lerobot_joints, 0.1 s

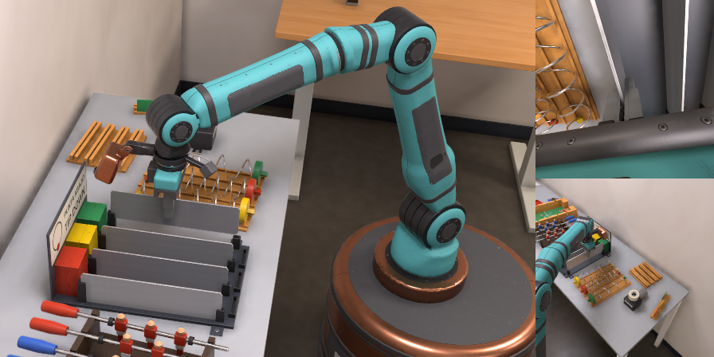R joints -47 17 86 0 76 35, 588 558 883, 0 0 -100, -19 98 0, 3. Base. Camera 51 1907 2013, 20 -79 -58, -95 -30 9
{"j1.pos": -46.6, "j2.pos": 17.3, "j3.pos": 86.2, "j4.pos": 0.1, "j5.pos": 76.2, "j6.pos": 35.4, "grip.pos": 2, "forward.pos": 0.0, "left.pos": 0.0, "turn_left.pos": 0.0}

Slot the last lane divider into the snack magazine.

{"j1.pos": -46.7, "j2.pos": 17.6, "j3.pos": 87.3, "j4.pos": 0.1, "j5.pos": 74.8, "j6.pos": 35.5, "grip.pos": 0, "forward.pos": 0.0, "left.pos": -0.2, "turn_left.pos": 0.0}
